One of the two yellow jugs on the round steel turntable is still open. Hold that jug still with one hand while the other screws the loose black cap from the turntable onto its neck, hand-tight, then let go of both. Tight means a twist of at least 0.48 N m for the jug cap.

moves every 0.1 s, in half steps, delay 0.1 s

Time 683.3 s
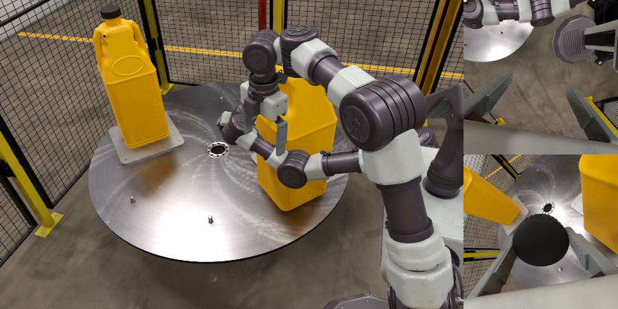C542 R484724543477569568594533498088e538708461 L510648424500600499564500423104e553588366

R522398502503520494500e439374450 L495504493511490495500
R528382503501522494500e449358465 L489508493519490490500
R530376501501524492500e464352480 L485514492527488487500
R536374502501524490500e479354490 L482520494532484483500e394522417
R538378502499522490500e492356499 L482524496534482481500e388536410
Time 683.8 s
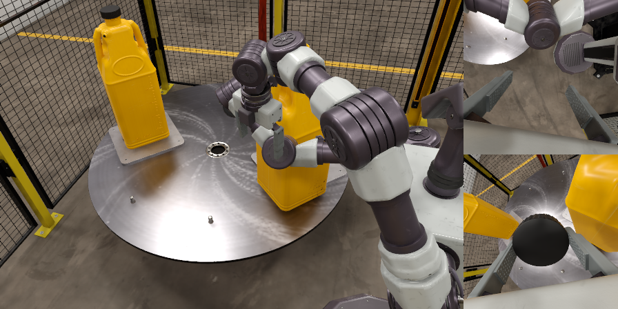C542 R490699545492569572594529482088e525679451 L508650424506599513571505430104e544588357

R544380504497520492500e507358509 L488528503534484479500
R550378507497520492500e520356520 L495530510534484479500
R558382508495520491500e535356532 L502536518534484481500
R561388508493520493500e552358545 L507542529534482481500
R565398511490518495500e566368559 L512548537534484481500
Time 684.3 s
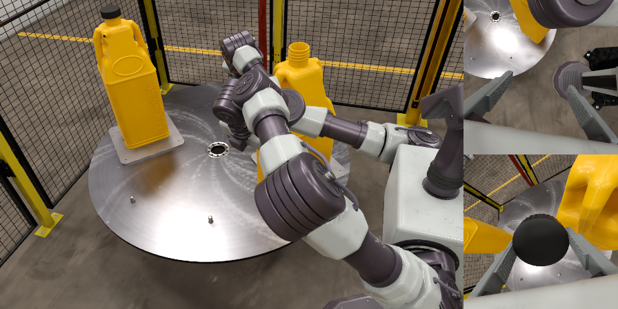C542 R501671546510571569591521465088e527645453 L505658426518589541581510443104e519599336

R565410511490516495500e577382570 L518552544532486483500
R565422513488514495500e587400577 L521552548528486485500
R573424515486514497500e591410570 L526560561527486487500
R583424518482514500500e591420555 L533568574530486485464
R595434518476514502500e591436551 L538574584529486487500
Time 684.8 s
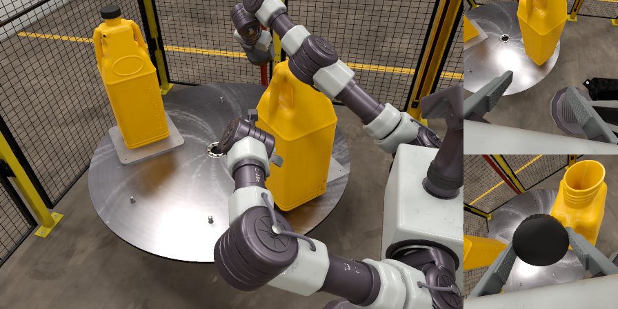C542 R517650550521577560586514451088e546617467 L509672439522573564589511456104e502617328

R600446520472514503500 L539574586527486487500
R608458525469512507500 L541576591525488488500
R610472529467510511500 L541574591523488488500
R610486529464508514500e588492563 L541574593521490490500
R604500529462506516500e581500556 L541572591521490490500
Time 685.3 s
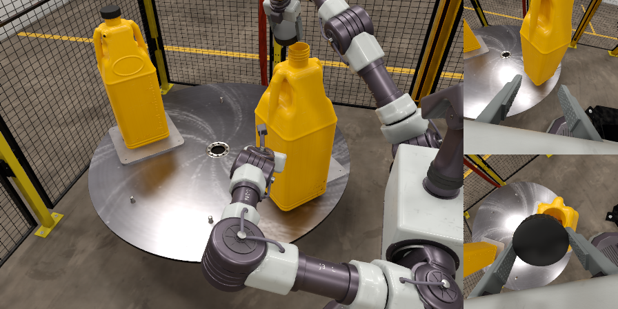C542 R541639556520591536580506441088e570605481 L519689460522556580595508469068e493638339

R596510528464504518500e573510552 L541572591521490492500
R590516527466504519500e567524557 L539572590521490492500
R578518524470504519500e555532556 L539572592519490492500
R562518520476502516500e539538550 L541570593517492492500
R545514515483502512500e522540540 L541568591517492492500
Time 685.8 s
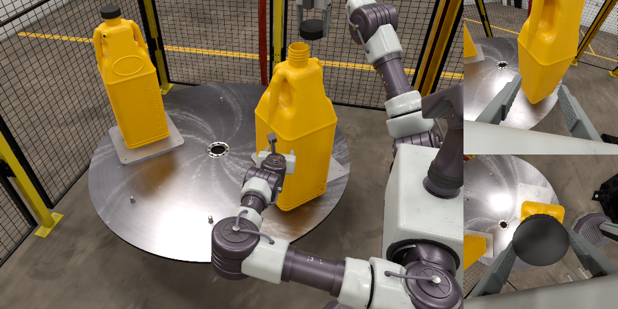C542 R563642563505600507578501437088e589607494 L528707482518541589597504478068e492662358

R531510507489500507500 L541568591519492494500
R518506500494500503500 L536560580517492494500
L532548566513494495500
L523534549508496497500
R503498494 L520526536506498499500
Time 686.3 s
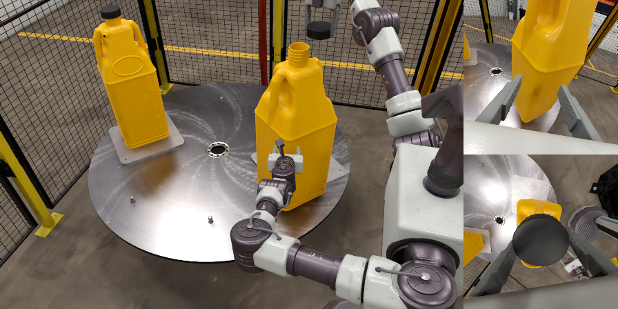C542 R568645565500600500577500437088e593612500 L536721502515529595599500484068e501684375

L514514522
hold
hold
L502498496502500500500
hold
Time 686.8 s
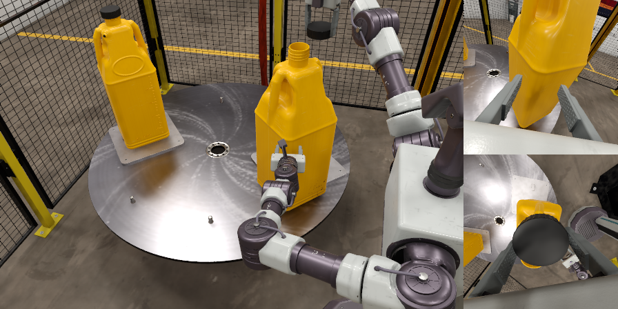C542 R568645565500600500577500437088e593613500 L538724506515527595599499485068e505689379

hold
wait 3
R503500492
R503500490 L502496496
R503500490
hold
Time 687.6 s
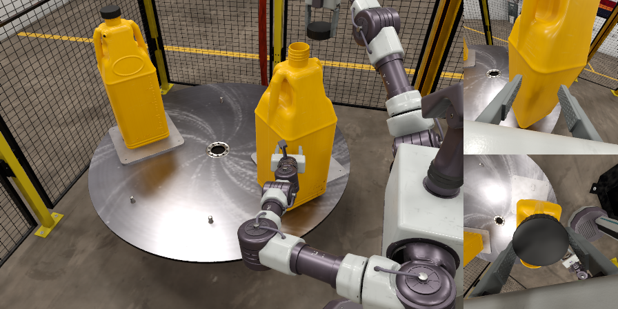C542 R568645565500600500577500437088e593612499 L538724506515526595599499485068e505689379

hold
hold
L503506526500500500488
L509512553
L513516570
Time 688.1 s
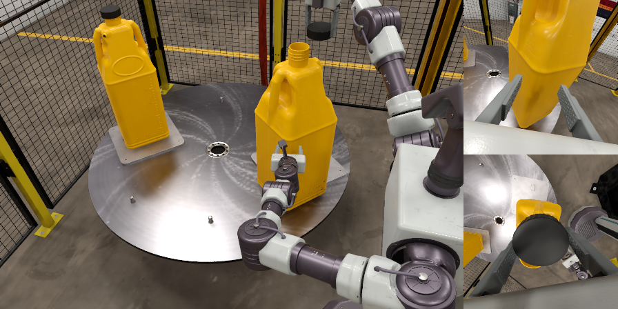C542 R568645565500600500577500437088e594611499 L538724507514526595599500485067e506690380

L512516563500500502500
L509512549
L506508537
L504504522
L503502512
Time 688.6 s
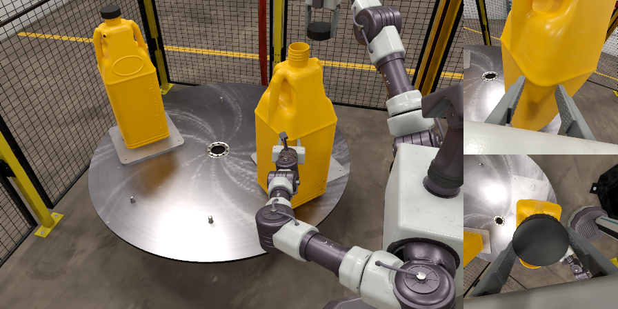C542 R568645565500600500577500437088e594611499 L540728521515526595599500485056e517692392

hold
hold
hold
R473504485500488500500e480502496
R444506474500476500500e463496486 L504498504
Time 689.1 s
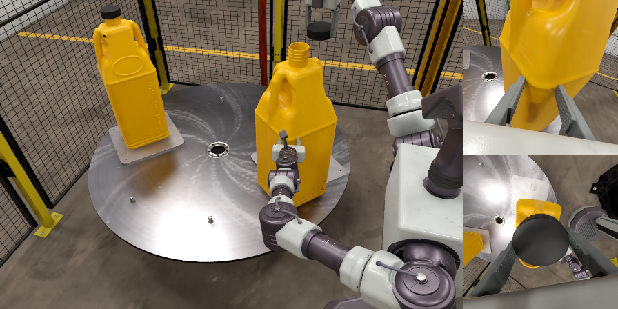C542 R568645565500600500577500437088e594611499 L540728523515526595599500485056e519692394

R425508466500468500500e454496481
R427510468500468500500e457502486
R444512474500472502500
R460514480500478502500
R479514488500486502500
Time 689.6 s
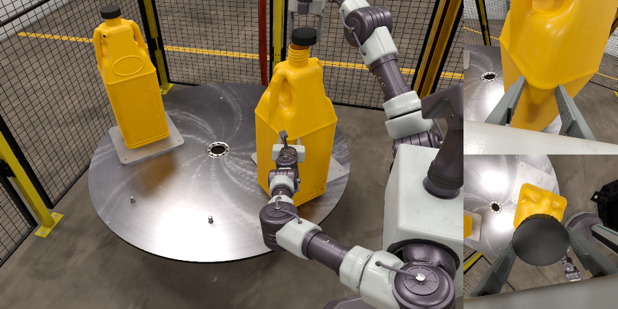C542 R553647559501600500590499456088e586609494 L540728523515526595599500485056e519692394

R489514493500492502500
R497514494
R500514496
R502514496
R504516496
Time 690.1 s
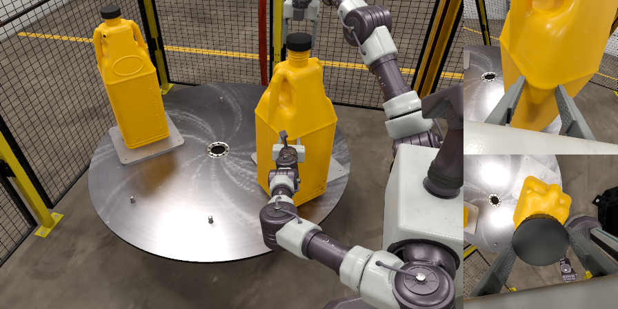C542 R550651558500600500593500462088e585608493 L540728523515526595599500485056e519692394

R502516496
R502514496500504500500
R502510496500522500500
R500506496500548500500
R500508496500580500500
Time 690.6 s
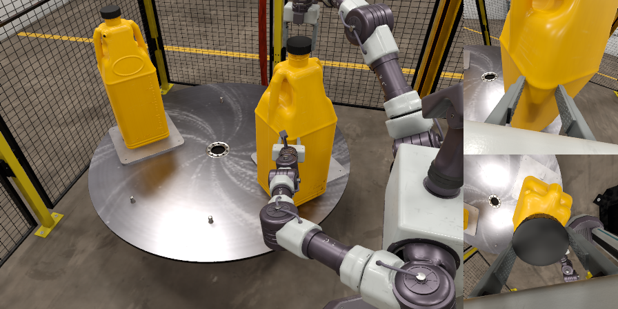C542 R550654558500600500591500458088e585607492 L540728523515526595599500485056e519692394

R500508496498602500500 L502500502502500500490
R500508496500616500500 L502500502502500500490
R502508496500620500500 L502500502500500500490
R502508496498620500500
R502508496498620500500 L502500502498500500490
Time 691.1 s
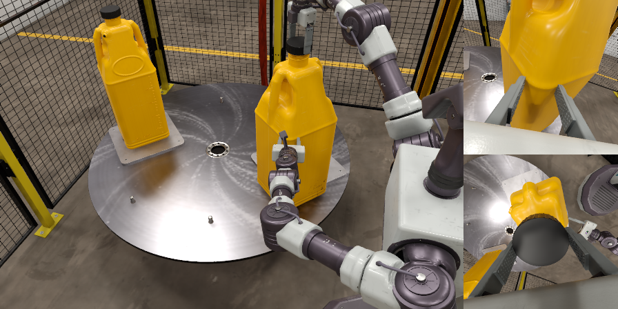C542 R550654558500600500532500405088e582606490 L540728523515525596599500485055e519693394

R500508496498620500500 L504500502500500500496
R500508496498618500500
R502508496498618500500
R502508496500620500500e464538514
R502508496500620500500
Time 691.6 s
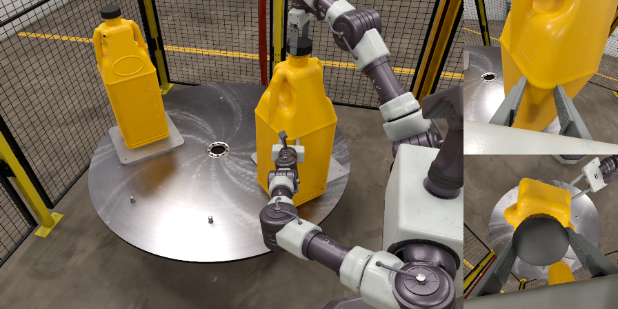C542 R550655558500600500439500421088e577609490 L540728523515526595599500484050e519693394

R502508496500620500500
R502508496500620502500
R502508496500622502500
R502508496500618502500e482538518
R502508496500618502500e489528513
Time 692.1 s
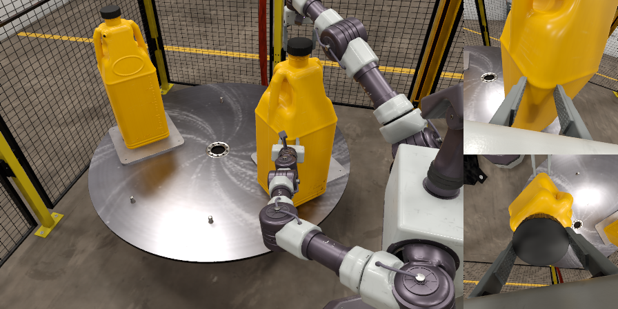C542 R550655558500600501400500508088e570618493 L540728523515526595599500484050e519693394

R502508496500620502500e495514508
R500508496500620502500e496510504
R500508496500620502500e496508504
R500508496500620502500e496506502
R500508496500620500500e496508502
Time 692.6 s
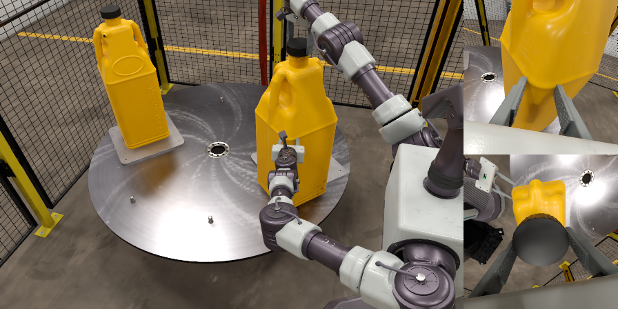C542 R550655558500600500451500587088e569620495 L540728523515526595599500484050e519692394

R500508496500620500500e498506502
R500508496500618500500e496510504
R500508496500620500500e496508502
R500510496500620500500e494510501
R501510494500620500500e494510501
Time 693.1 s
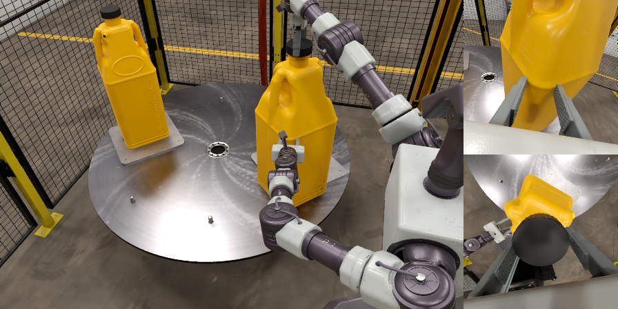C542 R550656558500600500545500589088e569621495 L540728523515526595599500484050e519692394

R500510496500620500500e494508501
R500510496500618500500e493518507
R500508496500600500500e491524511
R500508496500576500500e491528511
R500508496500544500500
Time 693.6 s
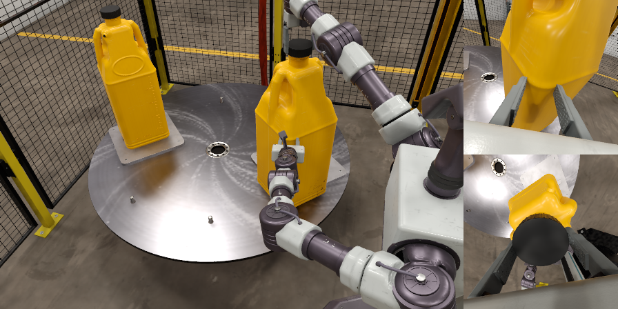C542 R550656558500600500599500515088e568622496 L540728523515526595599500484050e519693394

R500508496
hold
hold
R500508496500502500516 L506500505500500502506
hold
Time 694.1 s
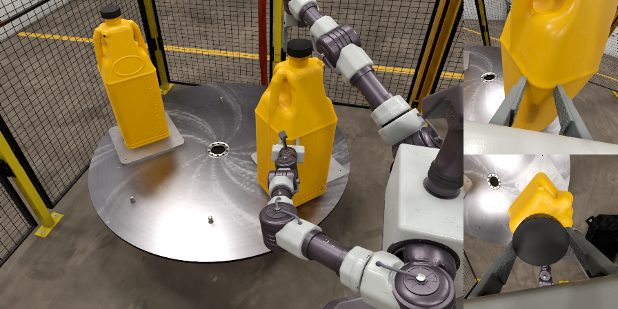C542 R550656558500600500600500497088e568624496 L540728523515526595599500484050e519693394

hold
hold
R503496494500492500500 L502498498
R503496494500454500500
R503498494500414500500
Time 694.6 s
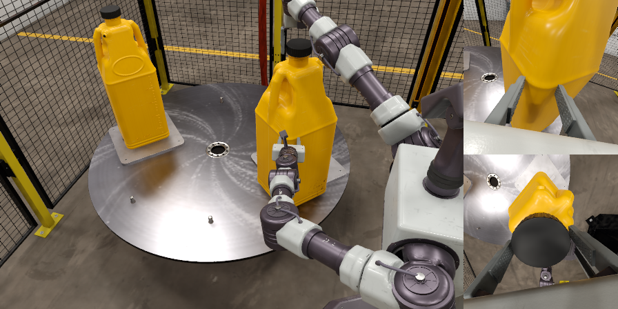C542 R550657558500600500600500497104e568624496 L540728524515526595599501485056e520692394

R505498494500386500500e507472487
R505498494502380500500
R502498496502380500500
R502498496502380500500
R502498498500380500500e527470491
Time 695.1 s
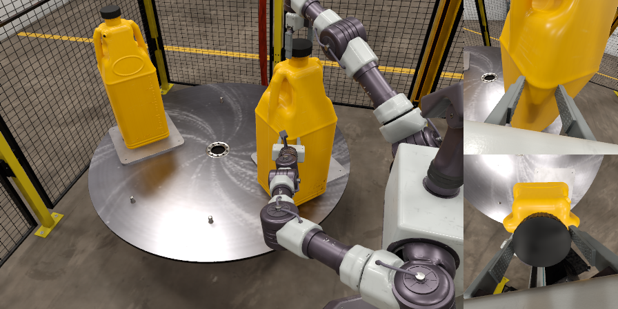C542 R550657558500600500567500574104e570616492 L540728524515526595599501484057e520692394

R502496496500380500500
R502496496500380500500
R502498498502382502500
R502498498500380502500
R502498498500382502500
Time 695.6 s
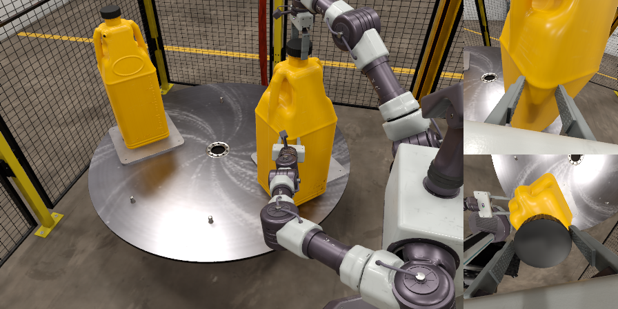C542 R550657558501600500473500596104e577608489 L540728524515526595599501484056e520692394

R502496498500382500500
R502498496502380500500
R502498496502380500500
R500496496500382502500
R500498496500380502500
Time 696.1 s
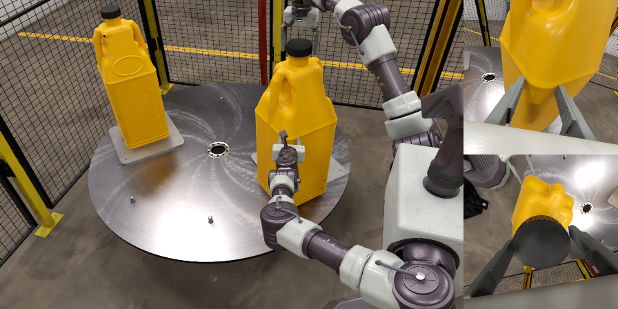C542 R550657558501600500404500528104e583605489 L540728524515526595599501484057e520692394

R502498498500388500500
R502498496500426500500
R502498496500468500500
hold
R502498496500500502469
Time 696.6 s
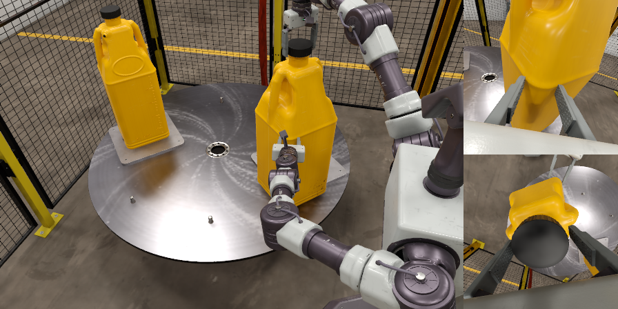C542 R550657558500600500410500456104e585607492 L540728524515526595599501485056e520692394

hold
hold
hold
hold
hold
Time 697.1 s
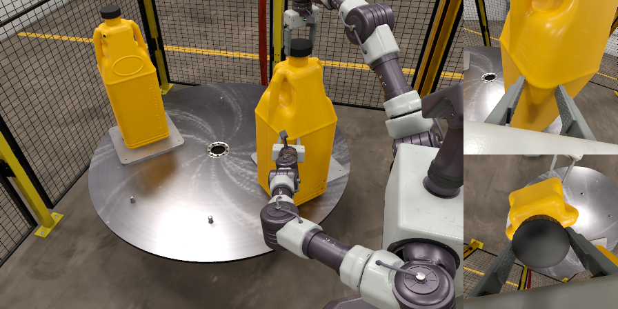C542 R550657558499600500410500456089e586606492 L540728524515526595599501485056e520692394

R501498494500508500500 L502498498500500498493
R500498496500544500500
R500498496500586498500
R501500494500614498500 L502498498500500500492
R501500494500620500500
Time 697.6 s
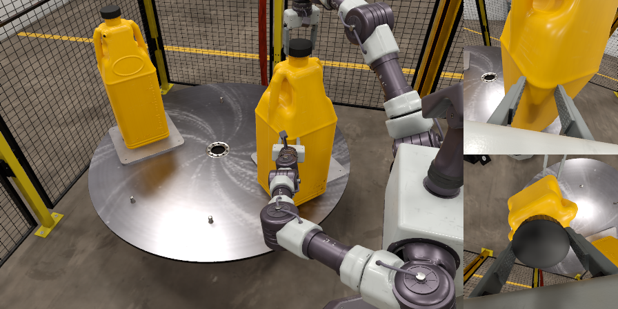C542 R550657558500600500402500481088e585606491 L540728523515526596599500485052e519693394

R501500494500620500500
R503500494500620500500
R503500494500620500500
R503500494498620500500
R503500494498620500500
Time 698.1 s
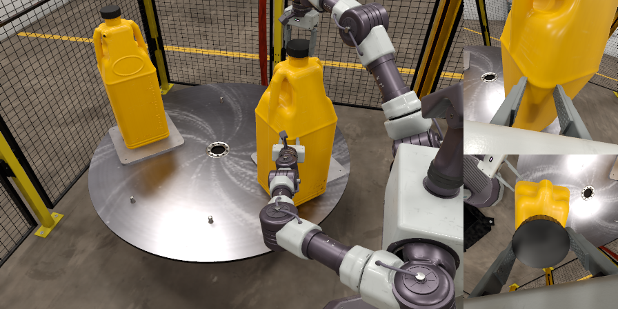C542 R550658558500600501430499571088e580606489 L540728523515526596599500485049e519693394

R503500492498622500500e471528511
R503500492498620500500e471532511
R503500490498620500500
R503500492498620500500
R501500492498620500500
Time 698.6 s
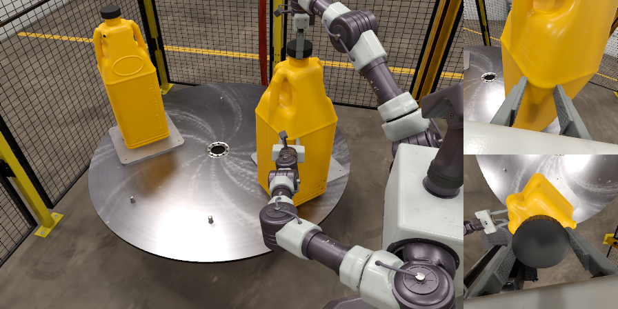C542 R550658558500600501521499598088e575611490 L540728523515526596599500485049e519693394

R501500492498622500500
R501500490498618500500
R501500490498602500500e484538518
R499500490498586502500e490530515
R499500490500566502500e493524511
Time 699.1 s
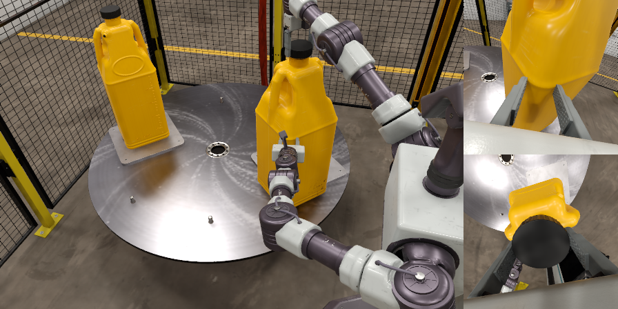C542 R550658559501600500592499540088e568620494 L540728523515526596599500485049e519693394

R499500490500550502500
R499498490500530502500
hold
R497498492500510502500
hold
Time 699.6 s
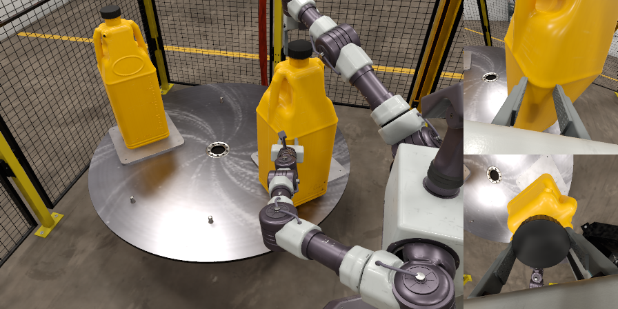C542 R550659558501600500600499509088e568623495 L539728523514526596599500486047e519693394

hold
hold
R499498492500506502516 L514498501500502500523
hold
hold
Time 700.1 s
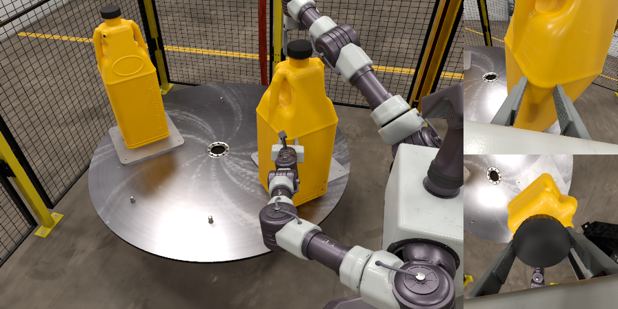C542 R550658558501600500600499508095e568623495 L540728523514526596599500486051e519693394

hold
hold
hold
Re502502502
Re507486495
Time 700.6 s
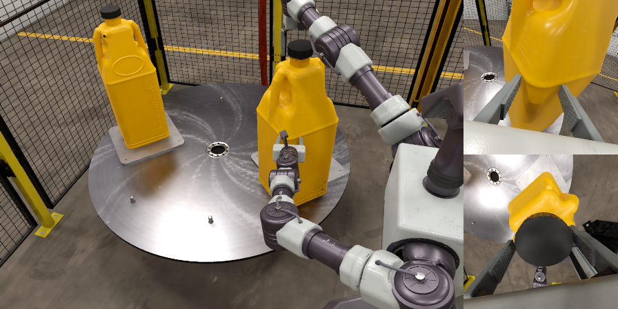C542 R550659558500600500600500506104e567623495 L541728524515526596599500485070e520693394

Re511474489 L500498498
Re515470489
R502484496 L499494486
R502464496 L499492474
R503436494e509512515 L494486455
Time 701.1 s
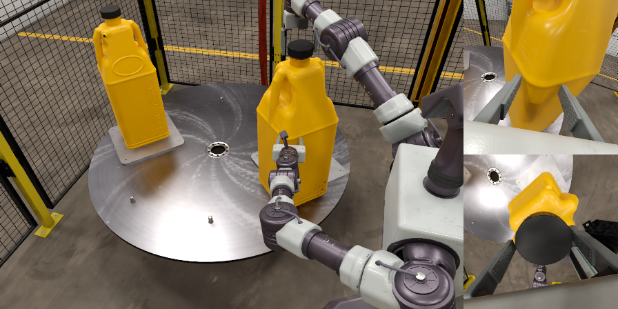C542 R550657558500600500600500506104e570616492 L540728522515526596599500485070e519693394

R505416490e520514524 L494482441
R517414470e516488502 L491478431e449482449
R530426443 L493478429
R538440421 L493480429
R541444416 L491480429
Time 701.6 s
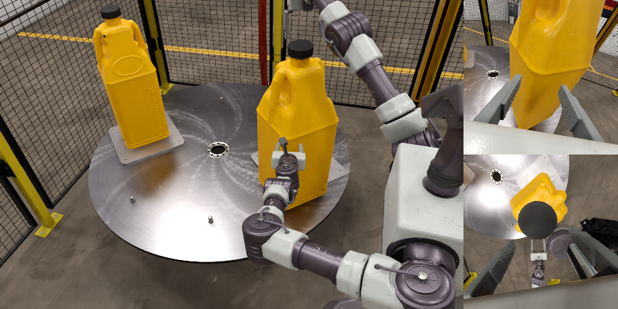C542 R553640552500600500600500506104e573613491 L538724508514526595599500485070e508689383

R538454427 L494482441
R530466445 L496486455
R519482470 L500492476
R509492487 L499496490
hold
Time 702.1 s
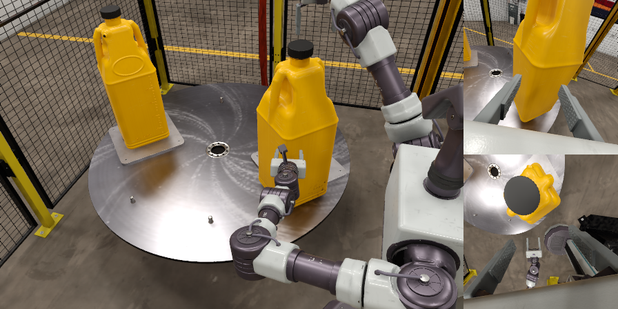C542 R559631539500600500600500506104e575598475 L537721497514526596599500485070e501687372

hold
hold
hold
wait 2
R500498498
hold
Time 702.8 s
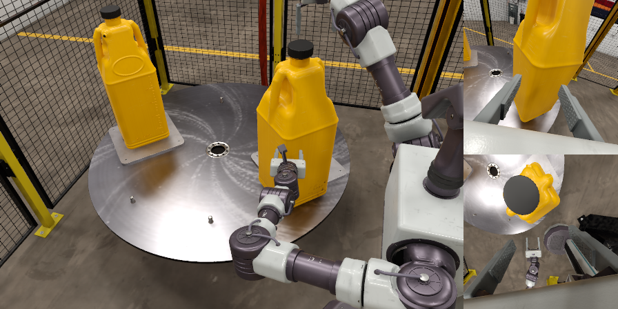C542 R559631539500600500600500506104e575597474 L536721497515526596599500485070e501687372

hold
R502498496
hold
hold
hold
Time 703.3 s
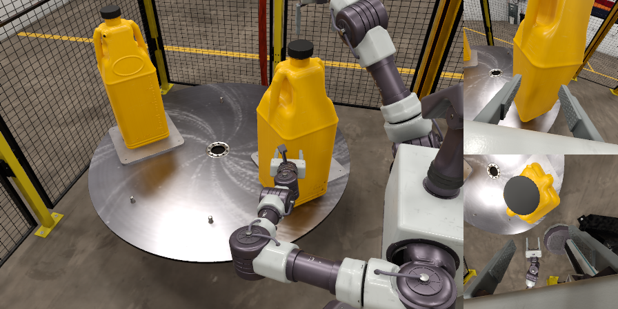C542 R559631539500600500600500506104e575598475 L536721497515526596599500485070e501687372

hold
hold
hold
hold
hold
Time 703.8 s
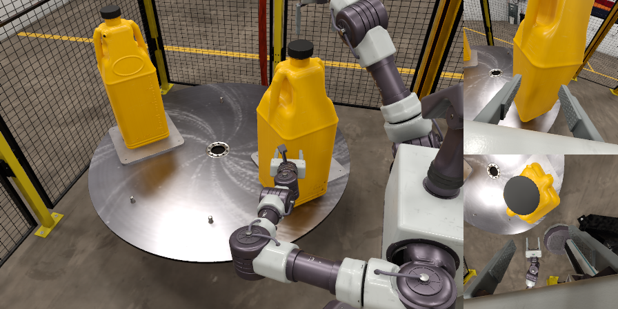C542 R559631539500600500600500506104e575598475 L536721497515526596599500485070e501687372

done
